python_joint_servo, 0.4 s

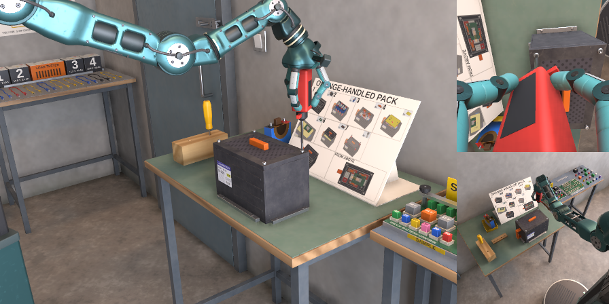R joints 28 58 54 -16 -75 -154, 622 -322 295, 3 1 -100, -58 82 -1, 42, tips 0 -26 151, 25 15 151, -28 16 151. Torso joints 822. Base. Camera -454 -916 630, 74 58 -35, 60 -80 -7
arm.servo_j([0.495, 1.019, 0.939, -0.283, -1.308, -2.689])
arm.gripper.move(0.042)
arm.move_thumb(0.000, -0.026, 0.151)
arm.move_index(0.025, 0.015, 0.151)
arm.move_middle(-0.028, 0.016, 0.151)
torso.move(0.822)
base.move(0.000, 0.000, 0.000)

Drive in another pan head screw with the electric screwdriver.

arm.servo_j([0.494, 1.021, 0.895, -0.288, -1.279, -2.679])
arm.gripper.move(0.027)
arm.move_thumb(0.000, 0.002, 0.135)
arm.move_index(-0.011, -0.006, 0.127)
arm.move_middle(0.011, -0.006, 0.127)
